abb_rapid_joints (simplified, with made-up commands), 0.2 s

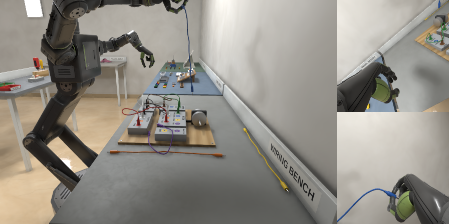R joints 133 40 -105 100 39 -71 80, 614 -203 533, 75 -17 -64, 63 -12 77, 0, tips 17 35 105, 19 56 108, 6 45 63, -10 43 56, -22 42 51. L joints 96 91 -78 139 76 -77 49, 363 318 235, 0 0 -100, -100 1 -1, 22, tips 15 -29 124, 23 -65 125, 6 -65 125, -10 -40 66, -22 -39 59. Torso joints 414. Base. Camera 608 -1152 407, -6 94 -33, 100 7 0
T_ROB_R: MoveAbsJ [132.8,40.2,-105.3,100.4,39.4,-70.9,80.0], v10, fine, tool0;
T_ROB_R: g_MoveTo 0.1;
T_ROB_R: Set_thumb [17.5,35.0,105.5];
T_ROB_R: Set_index [18.7,55.7,107.5];
T_ROB_R: Set_middle [6.5,44.6,62.9];
T_ROB_R: Set_ring [-10.1,43.2,55.8];
T_ROB_R: Set_little [-22.0,42.2,50.7];
T_ROB_L: MoveAbsJ [95.9,90.8,-77.9,138.6,75.7,-76.7,49.3], v10, fine, tool0;
T_ROB_L: g_MoveTo 21.8;
T_ROB_L: Set_thumb [14.7,-28.5,124.3];
T_ROB_L: Set_index [23.5,-65.2,125.5];
T_ROB_L: Set_middle [6.3,-65.4,125.2];
T_ROB_L: Set_ring [-9.7,-40.0,65.7];
T_ROB_L: Set_little [-21.5,-39.2,59.2];
Set_torso [413.8];
Set_base [0.0,0.0,0.0];

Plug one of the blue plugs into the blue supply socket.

T_ROB_R: MoveAbsJ [133.3,34.5,-103.2,100.8,43.0,-74.8,81.7], v300, fine, tool0;
T_ROB_R: g_MoveTo 0.0;
T_ROB_R: Set_thumb [18.7,43.7,101.1];
T_ROB_R: Set_index [20.7,47.2,102.8];
T_ROB_R: Set_middle [6.5,44.6,62.8];
T_ROB_R: Set_ring [-10.4,42.6,56.1];
T_ROB_R: Set_little [-21.6,42.2,50.6];
T_ROB_L: MoveAbsJ [95.8,90.9,-78.0,138.6,75.6,-76.6,49.3], v10, fine, tool0;
T_ROB_L: g_MoveTo 22.2;
T_ROB_L: Set_thumb [14.8,-28.2,124.8];
T_ROB_L: Set_index [23.5,-65.1,125.4];
T_ROB_L: Set_middle [6.3,-65.8,125.4];
T_ROB_L: Set_ring [-9.8,-40.0,65.4];
T_ROB_L: Set_little [-21.4,-39.2,59.3];
Set_base [0.0,-0.1,0.0];
